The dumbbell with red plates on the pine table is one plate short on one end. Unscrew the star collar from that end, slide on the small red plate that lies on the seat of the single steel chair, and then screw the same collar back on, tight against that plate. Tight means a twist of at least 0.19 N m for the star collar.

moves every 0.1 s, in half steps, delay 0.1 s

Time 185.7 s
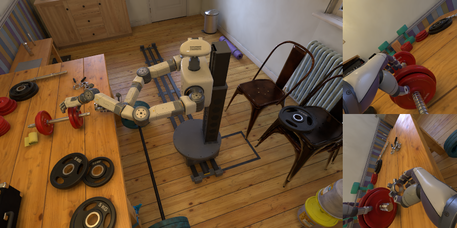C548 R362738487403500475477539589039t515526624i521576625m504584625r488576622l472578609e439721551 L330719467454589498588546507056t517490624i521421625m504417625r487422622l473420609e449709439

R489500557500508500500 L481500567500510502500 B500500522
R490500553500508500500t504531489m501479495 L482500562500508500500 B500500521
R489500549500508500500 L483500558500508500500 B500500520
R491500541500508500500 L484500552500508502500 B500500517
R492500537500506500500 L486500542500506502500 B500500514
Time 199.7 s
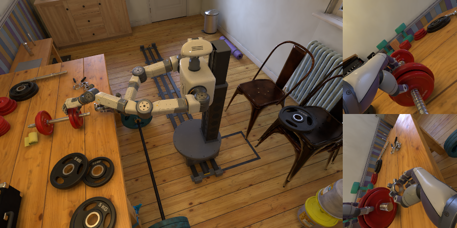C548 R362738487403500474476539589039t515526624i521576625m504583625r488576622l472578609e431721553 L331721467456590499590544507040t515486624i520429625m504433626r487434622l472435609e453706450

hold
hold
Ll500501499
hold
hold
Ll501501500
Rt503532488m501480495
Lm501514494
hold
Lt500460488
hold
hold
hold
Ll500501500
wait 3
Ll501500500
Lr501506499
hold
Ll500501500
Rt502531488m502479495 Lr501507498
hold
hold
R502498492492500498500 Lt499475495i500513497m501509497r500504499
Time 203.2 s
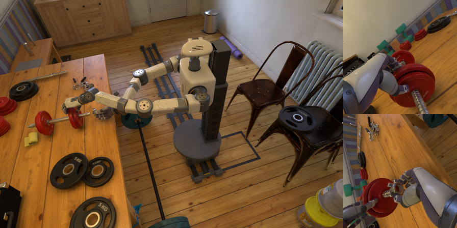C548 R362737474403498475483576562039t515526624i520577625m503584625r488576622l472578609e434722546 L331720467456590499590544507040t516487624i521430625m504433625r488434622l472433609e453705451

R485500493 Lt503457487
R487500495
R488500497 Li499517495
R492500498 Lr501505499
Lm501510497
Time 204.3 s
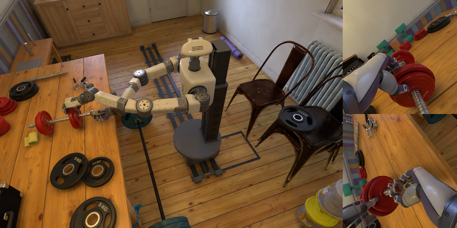C548 R359737473403498475483578560039t514526624i520576625m503584625r488576622l472578609e435720543 L331720467457590499590543507040t516487625i521430625m504433625r487435622l472433609e453705451

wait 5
Lt502457486
Lr501504499
hold
hold
hold
Lr500505498
Lm501511496
Lt502458487
Lr500506498
Li499518495
hold
Rt503531488 L500494500r501506498
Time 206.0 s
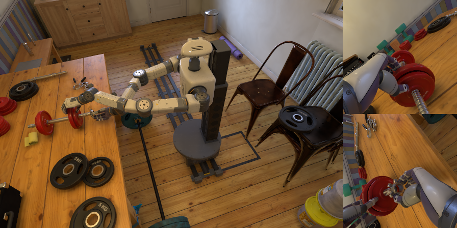C548 R359737473403499475483578560039t514526624i520576625m503584625r488576622l472578609e435720543 L330720467456590499590544507040t516486625i520429625m505433626r487434622l472433609e453705452

hold
hold
hold
Lm500511495
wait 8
R500498500498500500500 Lt501459487
R498498500
R496500499
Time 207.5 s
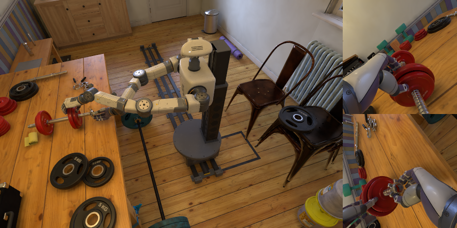C548 R359737472403499475483578560039t514526624i520576625m503584625r488576622l472578609e435720543 L330720467456590499590544507040t516485624i520429625m504432625r487434622l472433609e453705451

R496498499
Lt501459487m500512495
R500494500
R500496498
R499498496t504531489
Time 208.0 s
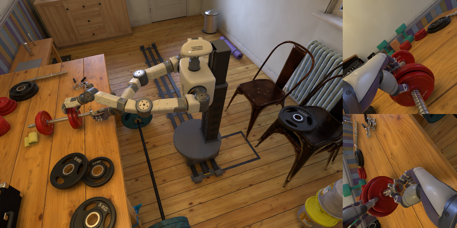C548 R357737472403499475484579560039t514526624i520576625m503584625r488576622l472578609e435720542 L330720467456590499590544507039t516485624i520429625m503433625r487434622l472433609e453705451

R498500498
R498502500 Lm501512495
R497500503 Lt500459487
R497500503
R497498503 Li500519494
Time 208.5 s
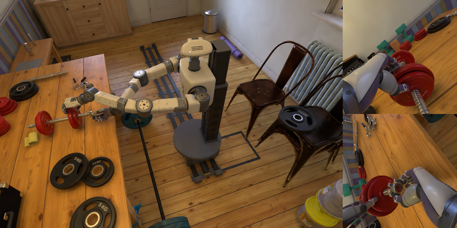C548 R357737472403499475484579560039t515526624i520576625m503584625r488576622l472578609e435720541 L330720467456590499590544507039t516485624i520429625m504432625r487434622l472433609e453705451

R497496503
R498496502
R498498500
hold
hold
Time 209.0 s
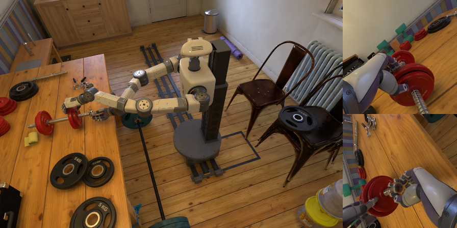C548 R357737472403499475484579560039t515526624i520577625m503584625r488576622l472578609e435720541 L330720467456590499590544507039t516485624i520429625m504432625r487434622l472433609e453705452

hold
hold
hold
hold
Lt499460487
hold
hold
hold
Rt502531488
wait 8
Rt501530489
hold
hold
hold
Lt499460488
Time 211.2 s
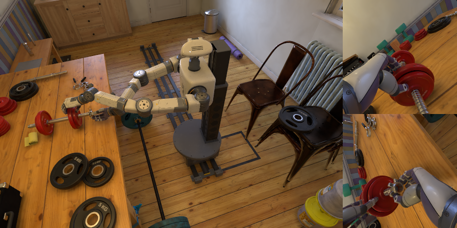C548 R357737472403499475484579560039t514526624i520577625m503584625r488576622l472578609e435720541 L330720467456590499590544507039t516485624i520429625m504432625r487434622l472433609e453705452

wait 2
Lt498460487
Li500519494
R500498500494500499500
R498496500473500494500e492496517 Lm501513495
R498494500449500489500e484486533
R498494502424500481500e476470560
R498494502411498478500e474484572 Lr500506498
R498494502403498476500
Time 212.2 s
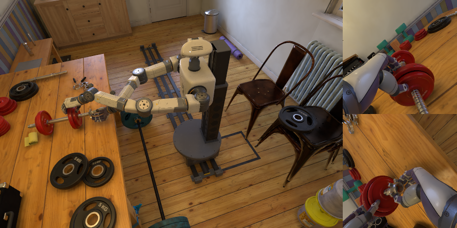C548 R357737472403498476490594533039t514526624i520577625m503584625r488576622l472578609e433717547 L330720467456590499590544508039t515485624i521429625m504432625r487434622l472433609e453705452

R498494502403498476500
R497494503401498476500
R497496503403498476500 Lr501506498
R495496505401500476500
R495498505405500476500
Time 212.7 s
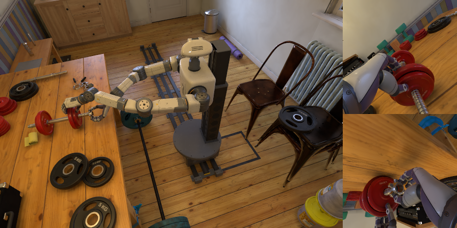C548 R356735472403499477510588453039t514526624i520576625m503584625r488576622l472578609e430728566 L330720467456590499590544508039t515485624i521429625m504432626r487434622l472433609e453705452

R495498505418498482500
R497498503440498486500
R502500502467500493500
R506500501
R504500501498500502500 Lm501513494
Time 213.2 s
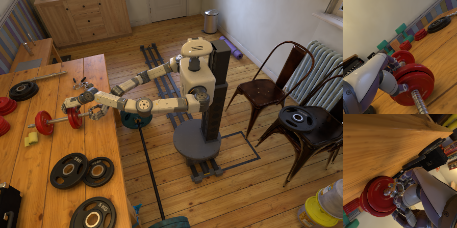C548 R356735474403501477521544412039t513526624i520576625m503584625r488576622l472578609e434743574 L330720467456590499590544508039t515485624i521429625m504432626r487434622l472433609e453705452

hold
R502498500t504530489m503478494 Lt499460488
hold
hold
hold
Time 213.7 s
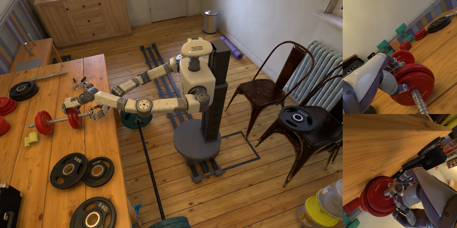C548 R357735474403500477520543412039t515526624i521577625m504584625r488576622l472578609e434744574 L330720467456590499590544508039t515485624i521429625m504432625r487434622l472433609e453705452

hold
R504496499
hold
hold
hold
Li500518495
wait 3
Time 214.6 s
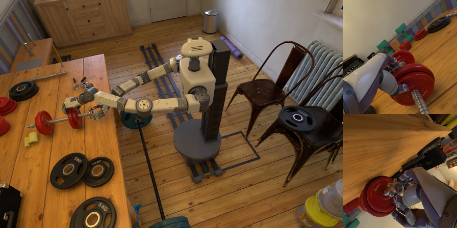C548 R357735473403500477520543412039t515526624i521577625m504584625r488576622l472578609e434744574 L330720467456590499590544507039t515485624i522429625m504432625r487434622l472433609e453705452

hold
hold
Lt500460488
hold
hold
hold
hold
hold
hold
hold
hold
hold
hold
hold
Lt501460488
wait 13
Lt502460488
hold
hold
hold
hold
hold
hold
hold
hold
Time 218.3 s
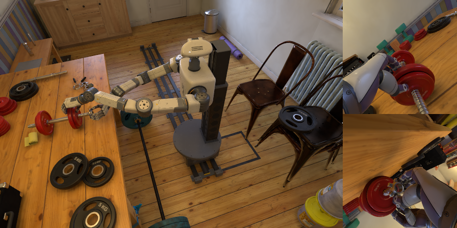C548 R357735473403500477520543412039t515526624i521577625m504584625r488576622l472578609e434744574 L330720467456590499590544507039t515485624i522430625m505432625r487434622l472433609e453705452

Lr501507498
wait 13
Lt502460487
hold
Lt503460488
hold
hold
hold
hold
hold
hold
hold
Li498518494
hold
hold
Li500518495
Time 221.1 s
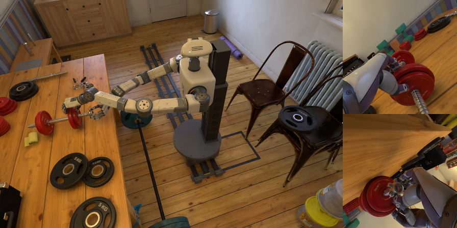C548 R357735473403500477520543412039t515526624i521577625m504584625r488576622l472578609e434744574 L330720467456590499590544507039t516485624i520430625m505433625r488434622l472433609e453705452

hold
hold
Lt502459488
hold
hold
hold
hold
hold
hold
hold
hold
Lm500513494
hold
Lt501460487
hold
hold
Lt501460488
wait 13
Rt501530489i499488498m501479493
hold
Lt500460487
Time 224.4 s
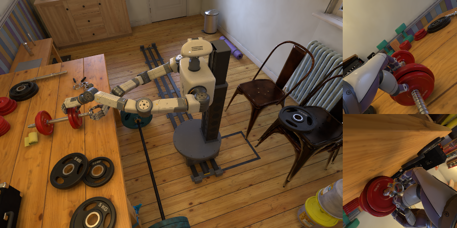C548 R357735473403500477520543412039t515526624i521576625m504584624r488576622l472578609e434744574 L330720467456590499590544507039t516485624i521429625m504433625r488434622l472433609e453705452

Lt500460487
Lt500460488
hold
hold
hold
hold
hold
hold
hold
hold
hold
hold
hold
hold
hold
hold
Lr500507497
hold
hold
Lt500460488r501506498
hold
Lt499460488
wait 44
Rm502479495
hold
hold
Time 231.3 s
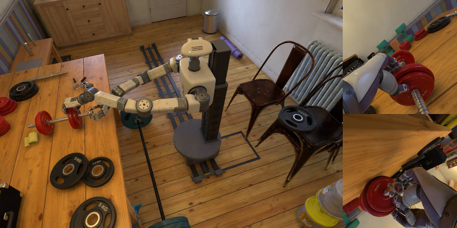C548 R357735473403500477520543412039t515526624i521576625m504584624r488576622l472578609e434744574 L330720467456590499590543507039t515485624i521430625m504433625r487434622l472433609e453705452

Lr500506498
hold
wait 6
R502498498533500507500
R503500497570498518500
R505496495591498523500
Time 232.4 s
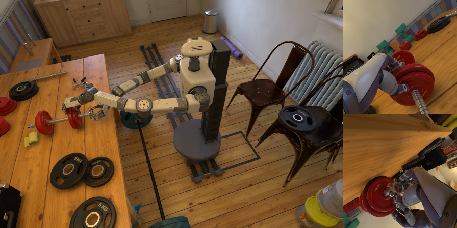C548 R357735473403500477520549415039t515526624i521576625m504584624r488576622l472578609e433742574 L330720467456590499590543507039t515485624i521430625m504433625r487434622l472433609e453705452

R505502497595500524500
R507500497597500524500 Lm501514494
R505502497597500524500
R505502497595502524500
R502504498597502524500
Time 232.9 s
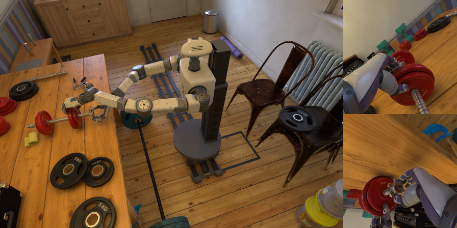C548 R358736473403498475503598479039t515526624i521576625m504584624r488576622l472578609e429721562 L330720467456590499590543507039t515485624i521429625m504432625r487434622l472433609e453705452

R502504498595502524500
R500502500593502523500
R500502500582502520500e524496438
R502502500562500514500
R502502500535500508500
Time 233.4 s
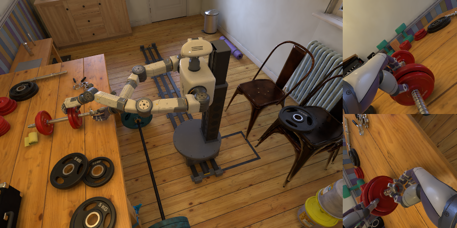C548 R358736472403498475483581556039t514526624i521576625m504584624r488576622l472578609e434713544 L330720467456590499590543507039t515485624i521429625m504432625r487434622l472433609e453705452

hold
R502500500502502500500
R502500498t503530489i498487498
hold
hold
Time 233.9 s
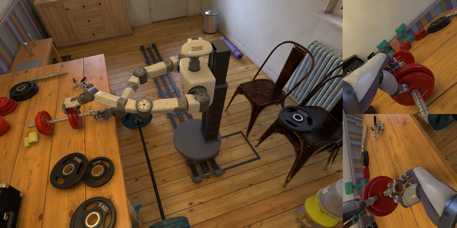C548 R358737472403499475481571568039t514526624i521576625m504584624r488576622l472578609e435714540 L330720467456590499590543507039t515485624i521430625m504432625r487434622l472433609e453705452

hold
hold
hold
hold
hold
hold
Lt500460488
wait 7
Rt504530489i498487497
hold
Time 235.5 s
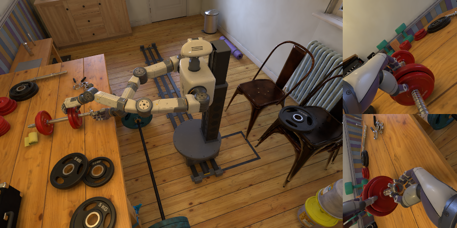C548 R358737472403499475481571568039t514526624i521576625m504584624r488576622l472578609e435714540 L330720467456590499590543507039t515485624i521430625m504432625r487434622l472433609e453705452

hold
hold
hold
hold
hold
hold
hold
hold
hold
hold
hold
Lr501507498
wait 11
Lt501460488
hold
hold
hold
hold
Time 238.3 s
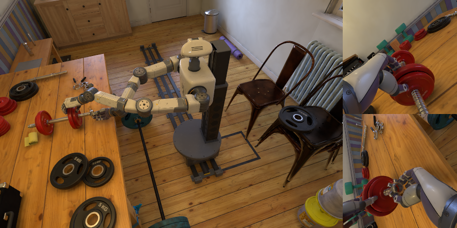C548 R358737472403499475481571568039t515526624i521576625m504584624r488576622l472578609e435714540 L330720467456590499590543507039t515485624i521430625m504432625r487434622l472433609e453705452

R500500502
hold
R498500502
R498498502
R498498502t502530489
R498498502
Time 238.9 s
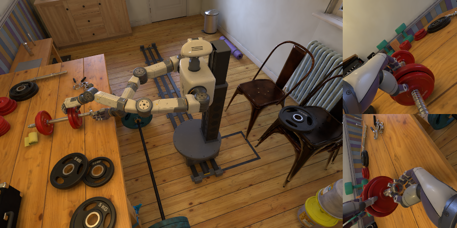C548 R357737473403499475481571568039t515526624i521576625m504584624r488576622l472578609e435714540 L330720467456590499590543507039t515485624i521430625m504432625r487434622l472433609e453705452

R498498500
R498498498
R498498498
R498498498
R498500498
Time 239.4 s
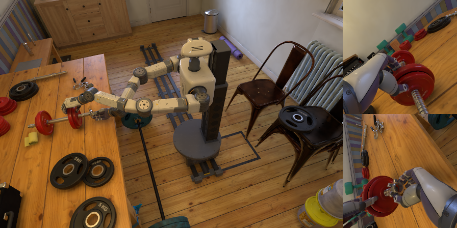C548 R357737472403499475481571568039t515526624i521576625m504584624r488576622l472578609e436714540 L330720467456590499590544507039t515485624i521430625m504432625r487434622l472433609e453705452

R498502500
R500502502
R499500504
R497498503
R498498502
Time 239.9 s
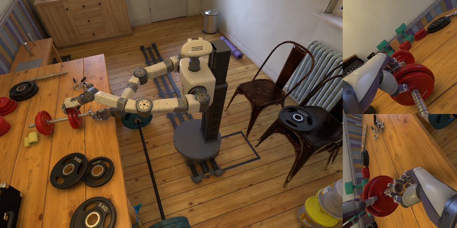C548 R356737472403498475481571568039t515525624i521576625m504583624r488576622l472578609e436714539 L330720467456590499590544507039t515485624i521430625m504432625r487434622l472433609e453705452

R496498499
hold
R498500500
hold
hold
hold
hold
hold
Rt501531489i498488498m502480495
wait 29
Li500519494
hold
hold
Lt501460488
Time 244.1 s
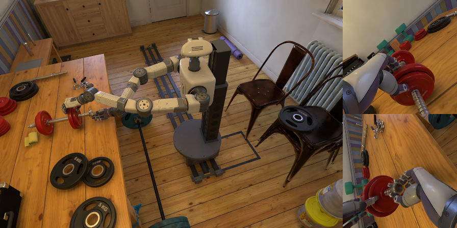C548 R356737472403498475481571568039t515525624i520576625m504583624r488576622l472578609e436714539 L330720467456590499590544507039t515485624i522430625m504432625r487434622l472433609e453705452

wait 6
R496498499480500496500
R496498499457500490500
R496498499434500483500
R496496499422498480500
R496496499415498479500
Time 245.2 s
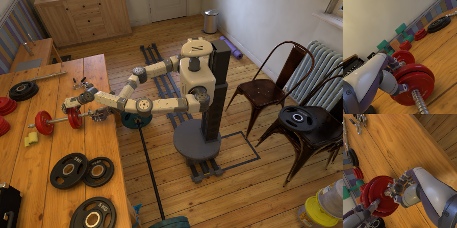C548 R356737472403498476488590542039t514525624i520576625m504583624r488576622l472578609e434715544 L330720467456590499590544507039t515485624i522430625m504432625r487434622l472433609e453705452

R496496499415500479500 Li499519494
R496496501413500478500 Lt502460488
R496496501412500480500
R496496501412500480500
R496496501413500478500
